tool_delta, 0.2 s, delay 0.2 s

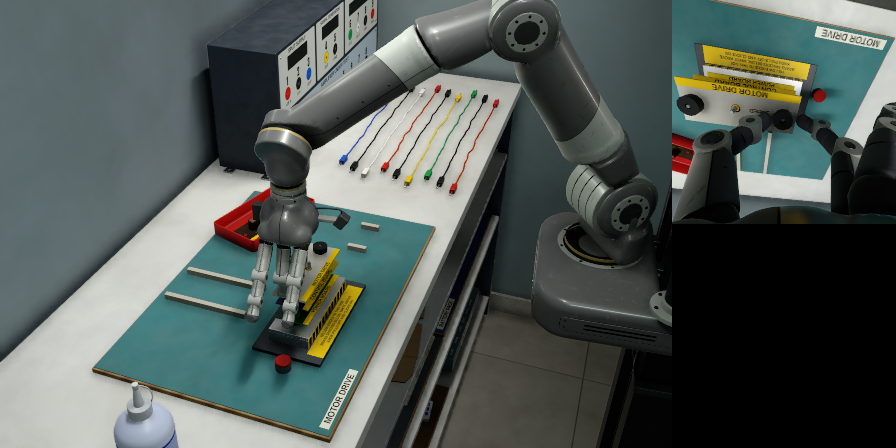R -85 839 1090, 0 100 1, -25 0 -97, 33, tips 0 -29 176, 30 124 158, 0 27 178, -30 125 157. Base. Camera 992, -1 55 83, 100 1 0

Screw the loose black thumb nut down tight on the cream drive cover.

R501499501500501401498t500502500i500502498m500498500r500501499 B500500500
